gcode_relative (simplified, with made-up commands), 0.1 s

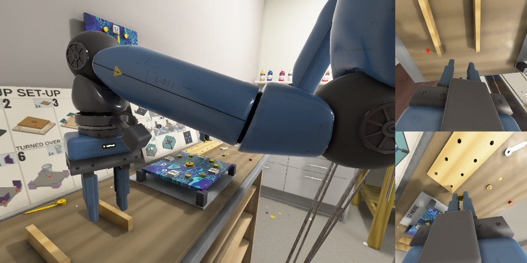R 505 -223 945, 0 0 -100, -59 -81 0, 13. L 398 303 948, 0 0 -100, -32 -95 0, 34. Base. Camera 141 466 1136, 49 -85 -21, -86 -51 5

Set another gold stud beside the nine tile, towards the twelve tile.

T1 G91 G1 X-2.5 Y26.1 Z1.2 A0.1 B0.0 C2.5 S0.3
